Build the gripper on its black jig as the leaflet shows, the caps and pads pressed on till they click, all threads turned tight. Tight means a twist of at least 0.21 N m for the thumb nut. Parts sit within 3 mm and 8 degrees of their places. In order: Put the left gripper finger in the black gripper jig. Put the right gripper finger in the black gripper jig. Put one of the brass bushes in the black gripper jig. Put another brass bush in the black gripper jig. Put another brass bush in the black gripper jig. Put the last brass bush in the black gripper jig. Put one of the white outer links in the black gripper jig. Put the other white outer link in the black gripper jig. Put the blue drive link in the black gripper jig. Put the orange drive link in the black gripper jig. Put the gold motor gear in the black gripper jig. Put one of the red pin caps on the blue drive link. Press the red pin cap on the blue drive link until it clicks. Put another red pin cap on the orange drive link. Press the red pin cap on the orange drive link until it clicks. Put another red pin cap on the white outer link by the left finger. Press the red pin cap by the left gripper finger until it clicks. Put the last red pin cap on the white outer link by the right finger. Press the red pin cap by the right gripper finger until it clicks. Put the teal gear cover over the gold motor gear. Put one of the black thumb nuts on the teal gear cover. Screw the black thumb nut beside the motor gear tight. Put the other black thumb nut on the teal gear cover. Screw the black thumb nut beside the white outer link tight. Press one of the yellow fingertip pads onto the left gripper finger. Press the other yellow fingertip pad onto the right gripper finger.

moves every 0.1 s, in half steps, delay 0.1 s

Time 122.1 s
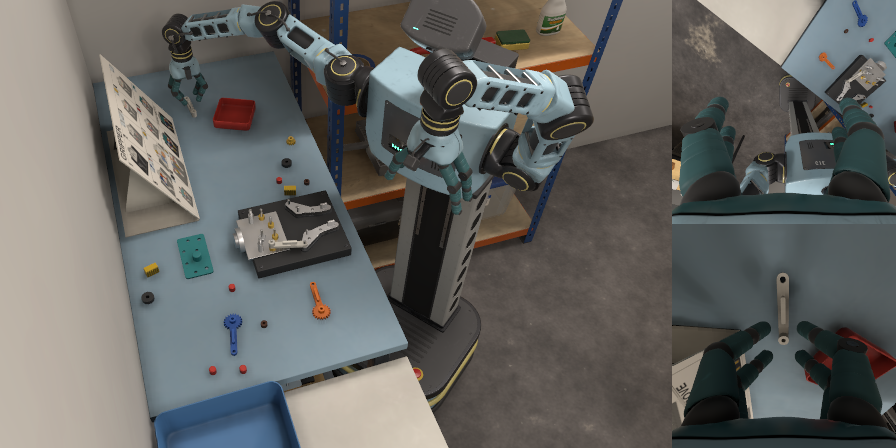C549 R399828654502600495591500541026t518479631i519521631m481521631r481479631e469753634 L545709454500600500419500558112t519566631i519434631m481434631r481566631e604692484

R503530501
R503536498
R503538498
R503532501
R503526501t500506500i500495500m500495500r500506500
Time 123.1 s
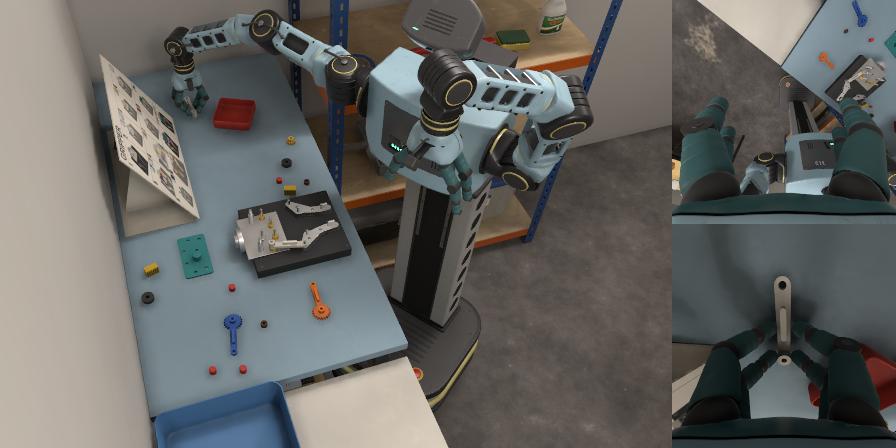C549 R399838654502600495591500541011t518487632i519515631m481515631r481486632e465756632 L545709454500600500419500558112t519566631i519434631m481434631r481566631e604692484

Rt500503498i500496498m500496498r500505498
Rt500507496i500489495m500488495r500512494
Rt500511494i500482491m500481491r500519491
Rt500512495i500481491m500479491r500520490
Rt500509496m500481491
Ri500487494m500481491
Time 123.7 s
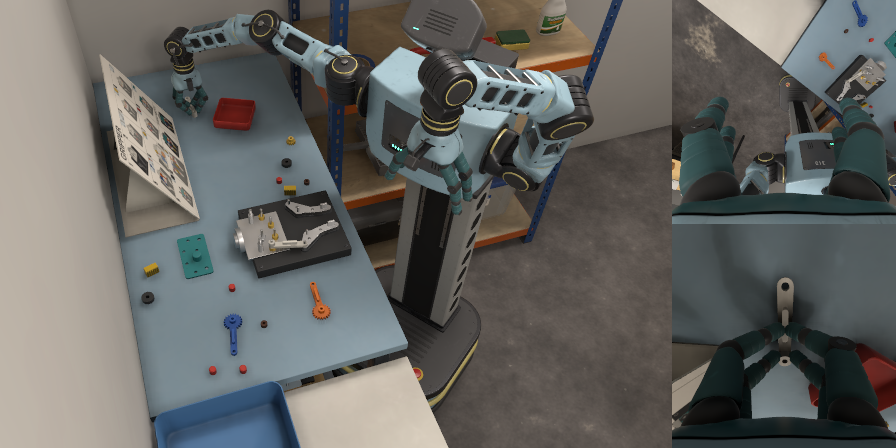C549 R399838654502600496591500541000t518494629i519509629m481513631r481489631e465756632 L545709454500600500419500558112t519566631i519434631m481434631r481566631e604692484

hold
hold
R504494500498500501500t500507497
R504486500
R506472494498502501500
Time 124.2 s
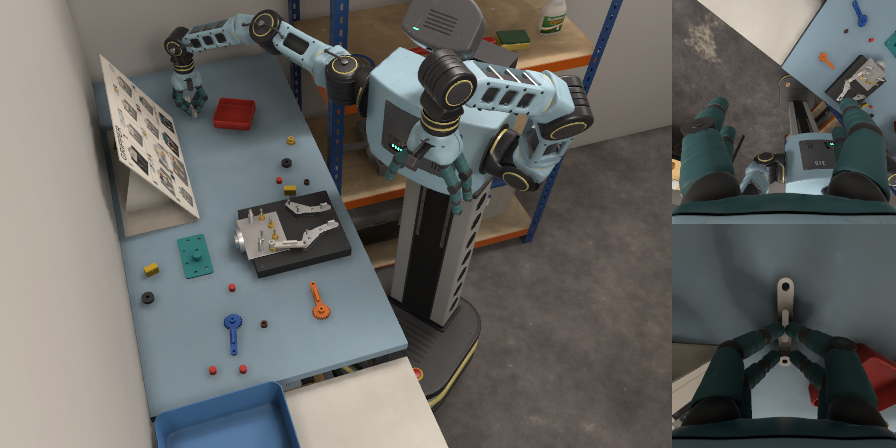C549 R399837654502600496591500541000t518493629i519509629m481513631r481489631e466756632 L545709454500600500419500558112t519566631i519434631m481434631r481566631e604692484

R506458483498508501500
R513440449500524500500
R517428411500540500500e549454535
R522424378500554500500
R523426359500564500500
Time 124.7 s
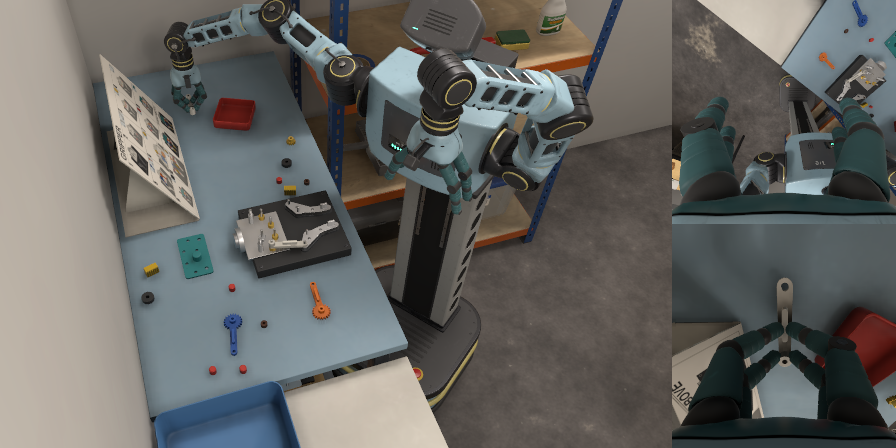C549 R401827643501600496597500524001t518493629i519509629m481513631r481489631e473748638 L545709454500600500419500558112t519566631i519434631m481434631r481566631e604692484

R524432349497568499500
R524436345497570499500
R525442344497572499500e503478498
R527446343497572499500
R527450343497572499500
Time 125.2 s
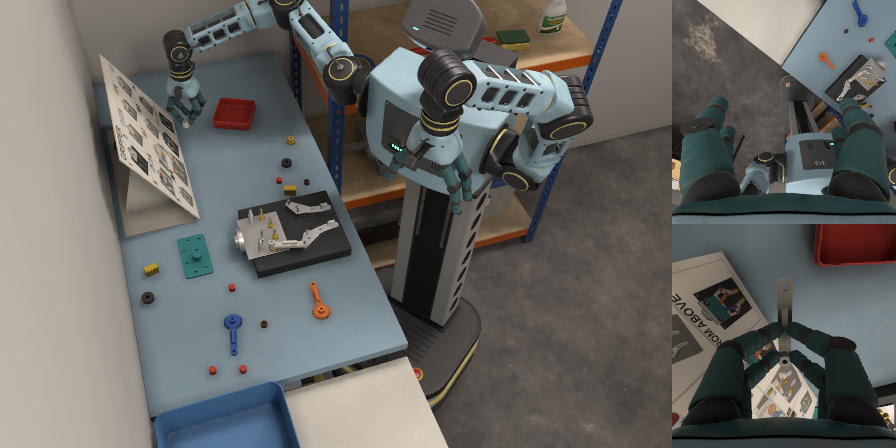C549 R405814612498600496597501476001t518493629i519509629m481513631r481489631e477741639 L545709454500600500419500558112t519566631i519434631m481434631r481566631e604692484

R526456346496572497500
R524466358496566497500
R521476376496556497500
R516490409497542499500
R513500438497528499500
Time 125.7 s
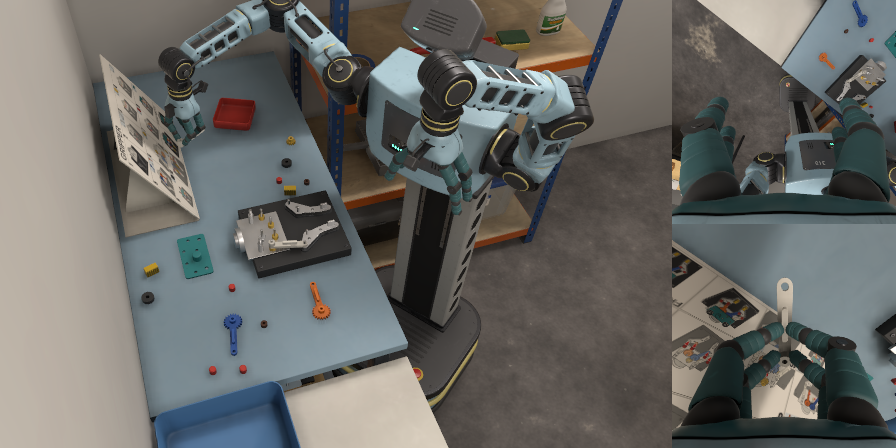C549 R409808586497600497579501438001t518493629i519509629m481513631r481489631e471741634 L545709453500600500419500558112t519566631i519434631m481434631r481566631e604692484

R508502466499516498500
hold
R504500495
R503500498498500501500
hold
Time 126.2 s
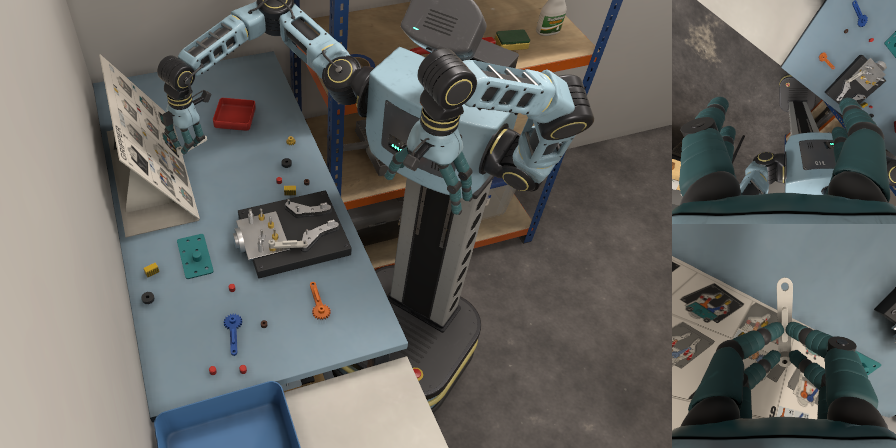C549 R410809581497600496574500433001t518493629i519509629m481513631r481489631e469742633 L545709454500600500419500558112t519566631i519434631m481434631r481566631e604692484

R503498501
hold
B501502499
B503509496
B506519492
B509530488
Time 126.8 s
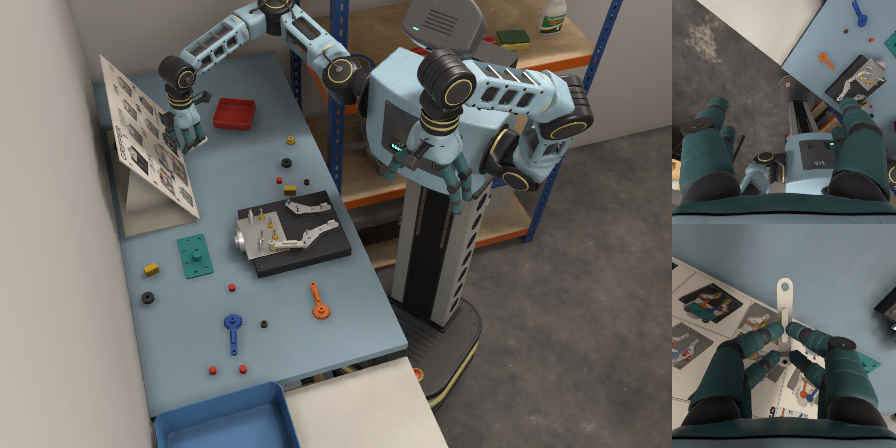C549 R411809581497600495574499432001t518493629i519509629m481513631r481489631e472741631 L545709453500600500419500559112t519566631i519434631m481434631r481566631e606692481

B512539484
B515548481
B517554478
B519559475
B520563474
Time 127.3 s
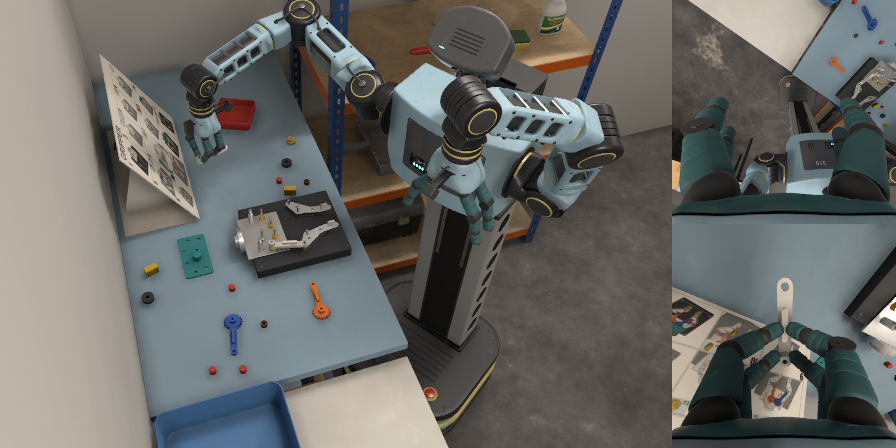C549 R428808571496600496569500427001t518493629i519509629m481513631r481489631e493741617 L553709433500600500423500564112t519566631i519434631m481434631r481566631e616692456

B521565473
B521565473
B521564474
B520561475
B518556477
